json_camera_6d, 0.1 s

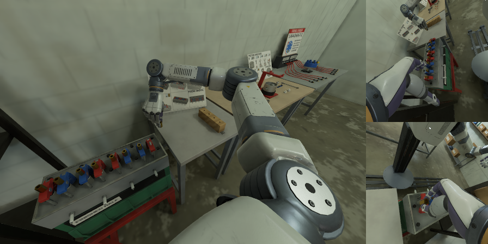R -105 5 550, 0 77 64, -15 63 -76, 4, tips 15 33 124, 16 59 126, 7 45 63, -10 43 56, -22 42 51. L -449 169 154, 0 76 65, -50 56 -66, 96, tips 15 12 123, 21 -106 124, 4 -106 125, -13 -107 122, -28 -104 102. Base. Head -40 40. Camera 549, 0 -76 -65
{"right": {"position": [-0.105, 0.005, 0.550], "rotation": [0.989, 0.091, -0.113, -0.145, 0.630, -0.763], "gripper": 0.004, "thumb": [0.015, 0.033, 0.124], "index": [0.016, 0.059, 0.126], "middle": [0.007, 0.045, 0.063], "ring": [-0.010, 0.043, 0.056], "little": [-0.022, 0.042, 0.051]}, "left": {"position": [-0.449, 0.169, 0.154], "rotation": [0.866, 0.327, -0.379, -0.501, 0.561, -0.659], "gripper": 0.096, "thumb": [0.015, 0.012, 0.123], "index": [0.021, -0.106, 0.124], "middle": [0.004, -0.106, 0.125], "ring": [-0.013, -0.107, 0.122], "little": [-0.028, -0.104, 0.102]}, "base": [0.000, 0.000, 0.000], "head": [-0.695, 0.701]}

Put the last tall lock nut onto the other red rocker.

{"right": {"position": [-0.123, 0.015, 0.537], "rotation": [1.000, -0.016, 0.013, 0.020, 0.637, -0.771], "gripper": 0.000, "thumb": [0.017, 0.050, 0.119], "index": [0.019, 0.042, 0.119], "middle": [0.007, 0.045, 0.063], "ring": [-0.011, 0.043, 0.056], "little": [-0.022, 0.042, 0.051]}, "left": {"position": [-0.449, 0.169, 0.154], "rotation": [0.866, 0.327, -0.379, -0.501, 0.562, -0.658], "gripper": 0.096, "thumb": [0.015, 0.012, 0.123], "index": [0.021, -0.106, 0.124], "middle": [0.004, -0.106, 0.125], "ring": [-0.013, -0.107, 0.122], "little": [-0.028, -0.104, 0.102]}, "base": [0.000, 0.000, 0.000], "head": [-0.695, 0.701]}
